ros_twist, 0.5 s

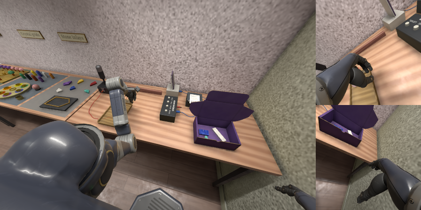R 324 -321 131, 0 0 -100, 100 0 0, 96, tips 15 -12 123, 21 106 124, 4 106 125, -13 107 122, -28 104 102. L 496 474 129, 0 0 -100, -94 -35 -1, 14, tips 15 -32 124, 24 -61 125, 6 -61 125, -10 -40 66, -21 -39 59. Base. Head 30 44. Camera 103 41 627, 62 36 -70, 50 -87 0

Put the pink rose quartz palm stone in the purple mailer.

right_twist: {linear: {x: 0.000, y: 0.000, z: 0.000}, angular: {x: 0.00, y: 0.00, z: 0.00}}
right_gripper: {position: 0.096}
right_thumb: {thumb_x: 0.000, thumb_y: 0.000, thumb_z: 0.000}
right_index: {index_x: 0.000, index_y: 0.000, index_z: 0.000}
right_middle: {middle_x: 0.000, middle_y: 0.000, middle_z: 0.000}
right_ring: {ring_x: 0.000, ring_y: 0.000, ring_z: 0.000}
right_little: {little_x: 0.000, little_y: 0.000, little_z: 0.000}
left_twist: {linear: {x: -0.007, y: 0.088, z: -0.001}, angular: {x: 0.01, y: 0.00, z: 0.62}}
left_gripper: {position: 0.014}
left_thumb: {thumb_x: 0.000, thumb_y: 0.000, thumb_z: 0.000}
left_index: {index_x: 0.000, index_y: 0.000, index_z: 0.000}
left_middle: {middle_x: 0.000, middle_y: 0.000, middle_z: 0.000}
left_ring: {ring_x: 0.000, ring_y: 0.000, ring_z: 0.000}
left_little: {little_x: 0.000, little_y: 0.000, little_z: 0.000}
cmd_vel: {linear: {x: 0.000, y: 0.000}, angular: {z: 0.000}}
head: {pan: 0.00, tilt: 0.00}
